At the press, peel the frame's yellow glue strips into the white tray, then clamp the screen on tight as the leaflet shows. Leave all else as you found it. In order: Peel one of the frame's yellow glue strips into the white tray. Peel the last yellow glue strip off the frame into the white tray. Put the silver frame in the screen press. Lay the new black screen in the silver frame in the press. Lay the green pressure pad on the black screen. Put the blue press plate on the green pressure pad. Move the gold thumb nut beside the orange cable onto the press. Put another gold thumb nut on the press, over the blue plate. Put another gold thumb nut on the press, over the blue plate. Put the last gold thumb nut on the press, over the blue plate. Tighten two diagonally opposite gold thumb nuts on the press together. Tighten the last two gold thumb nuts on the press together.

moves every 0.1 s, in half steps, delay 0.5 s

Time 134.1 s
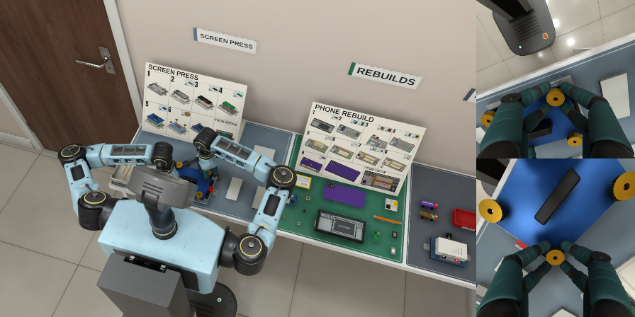C557 R473838457500600500455500589014t519485631i519515631m481515631r481486631e536781412 L437838441500600500419500558013t518514631i519485631m481486631r481514631e362793440

hold
R500500498t500505500i500495500m500494500r500505500 L501500496500502502500t500494500m500505500r500494500
R500500498500502502500t500505500i500494500m500494500r500505500 Lt500499500i500506500m500505500r500494500
R500500498500504502500t500505500i500495500m500494500r500505500 L501500496500504500500i500506500m500505500r500495500
R500498498500506500500t500505500i500495500m500495500r500500499 L500500498500506500500t500497499i500502499m500502499r500498499
R500498498500518500500t500504498i500494497m500493497r500507497 L500500498500518500500t500492497i500508496m500508496r500491495
R500500498500540500500t500508496i500488494m500488494r500512494 L500500498500540500500t500488494i500514491m500514492r500484491
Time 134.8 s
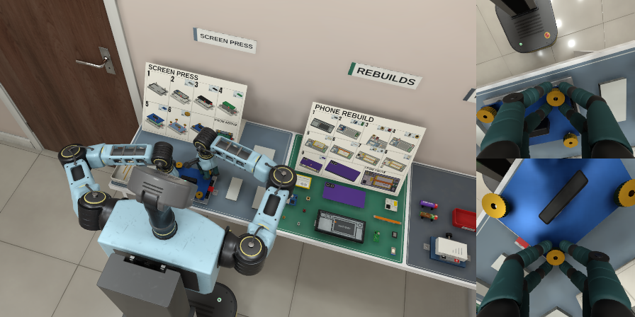C557 R473838457500600500452500588007t519489631i519512631m481512631r481488631e536781412 L437838441500600500416500555006t518511632i519489631m481489631r481511632e362793440

R500500498500572500500t500510495i500484492m500484492r500517493 L500498498500572500500t500485493i500519489m500519490r500480489
R500498498500604500500 L501498496500604500500t500487494i500518490e501486504
R500498498500628500500m500486493e499516498 L500498498500628500500t500490496i500515493m500515493r500485492
R500498498500638500500t500511495i500484492m500484492r500516492 L500498498500638500500t500489495i500517491m500516492r500483491
R501498496500642500500t499512494i500483491m500482490r500517491 L500498498500642500500t500488494m500517491r500482490
